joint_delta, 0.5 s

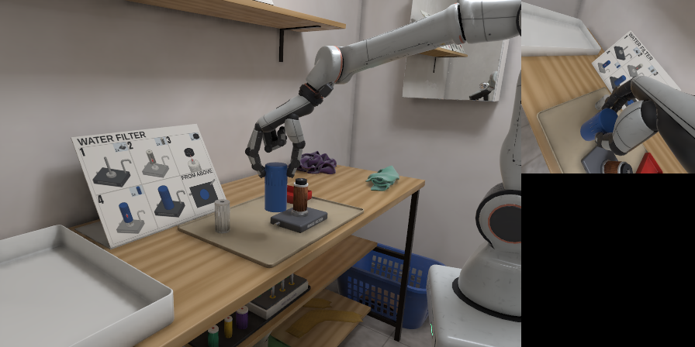R joints 17 -6 113 10 51 -54, 570 -76 1013, -1 -1 -100, 98 19 -2, 49, tips 22 31 176, 34 101 178, 9 102 177, -14 61 80, -31 59 73. Torso joints 406. Base. Camera 282 806 1240, 34 -91 -25, -93 -35 2

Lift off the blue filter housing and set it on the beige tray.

R503518557572419464486t502526494i498486497m500487496r500501500l501500500 B500500500
